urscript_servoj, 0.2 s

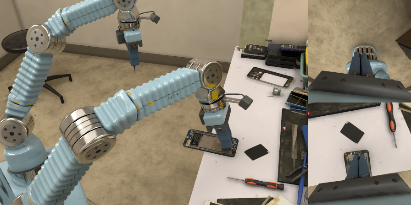R joints -7 25 0 68 -38 81 -127, 601 -315 23, 20 -28 -94, -70 -71 7, 6. L joints -15 31 31 54 -32 111 -155, 498 81 117, 0 0 -100, -18 -98 0, 7. Torso joints 236. Camera 166 -832 695, 31 72 -62, 90 -44 -6
servoj([-0.1300, 0.4406, -0.0030, 1.1792, -0.6645, 1.4065, -2.2106]) # right
rq_move(239) # right
servoj([-0.2583, 0.5427, 0.5439, 0.9418, -0.5592, 1.9325, -2.7003]) # left
rq_move(235) # left
set_torso([0.236])

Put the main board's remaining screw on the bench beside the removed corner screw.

servoj([-0.1308, 0.4406, -0.0031, 1.1830, -0.6651, 1.4037, -2.2074]) # right
rq_move(233) # right
rq_move(255) # left
